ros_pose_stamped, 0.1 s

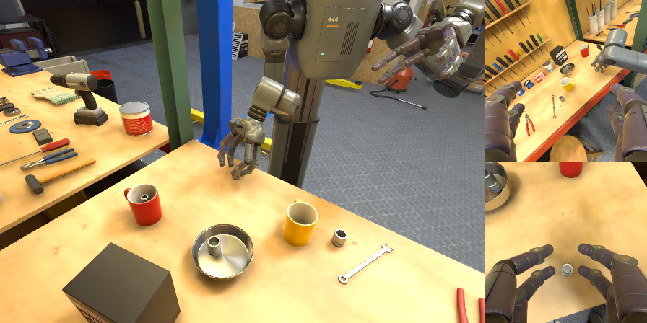R 414 -430 59, 25 -42 -87, -86 -51 0, 42, tips 22 -31 175, 22 31 176, -22 31 176, -22 -30 176. L 485 13 397, 35 -79 -51, -91 -15 -39, 151, tips 22 88 176, 22 -88 176, -22 -88 176, -22 88 176. Camera 1063 -523 578, -78 15 -60, 16 99 4
right_pose: {position: {x: 0.4141, y: -0.4298, z: 0.0588}, orientation: {x: 0.840, y: -0.480, z: 0.219, w: 0.126}}
right_gripper: {position: 0.0419}
right_thumb: {thumb_x: 0.0221, thumb_y: -0.0306, thumb_z: 0.1754}
right_index: {index_x: 0.0221, index_y: 0.0305, index_z: 0.1759}
right_middle: {middle_x: -0.0221, middle_y: 0.0306, middle_z: 0.1759}
right_ring: {ring_x: -0.0221, ring_y: -0.0303, ring_z: 0.1760}
left_pose: {position: {x: 0.4851, y: 0.0131, z: 0.3967}, orientation: {x: 0.597, y: -0.630, z: 0.467, w: 0.169}}
left_gripper: {position: 0.1513}
left_thumb: {thumb_x: 0.0221, thumb_y: 0.0876, thumb_z: 0.1759}
left_index: {index_x: 0.0221, index_y: -0.0877, index_z: 0.1758}
left_middle: {middle_x: -0.0221, middle_y: -0.0877, middle_z: 0.1758}
left_ring: {ring_x: -0.0221, ring_y: 0.0877, ring_z: 0.1758}

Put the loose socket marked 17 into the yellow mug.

right_pose: {position: {x: 0.4135, y: -0.4303, z: 0.0467}, orientation: {x: 0.840, y: -0.480, z: 0.219, w: 0.125}}
right_gripper: {position: 0.0420}
right_index: {index_x: 0.0221, index_y: 0.0306, index_z: 0.1758}
right_middle: {middle_x: -0.0221, middle_y: 0.0307, middle_z: 0.1758}
right_ring: {ring_x: -0.0221, ring_y: -0.0300, ring_z: 0.1762}
left_pose: {position: {x: 0.4851, y: 0.0125, z: 0.3967}, orientation: {x: 0.598, y: -0.630, z: 0.467, w: 0.169}}
